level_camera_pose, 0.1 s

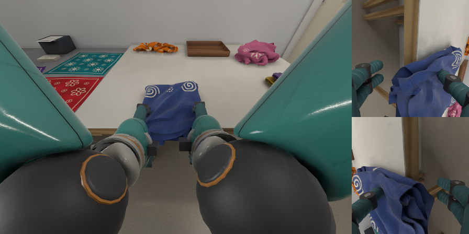R 51 250 202, 0 65 76, 1 76 -65, 81, tips 0 -50 146, 12 48 146, -12 49 147. L -71 249 195, -1 64 76, 2 -76 64, 83, tips 0 50 146, 12 -49 147, -12 -50 147. Base. Head 0 45. Camera 1046, 0 71 71, 100 0 0
R513562300500565576501576435081t500500500i500500500m500500500 L482562299499564576502424564083t500500500i500500500m500500500 B500500500 E500500

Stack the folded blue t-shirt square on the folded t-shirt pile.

R513563300500565576501576435076t500502500i500497500m500497500 L482563299499565576502424565077t500498500i500504500m500504500
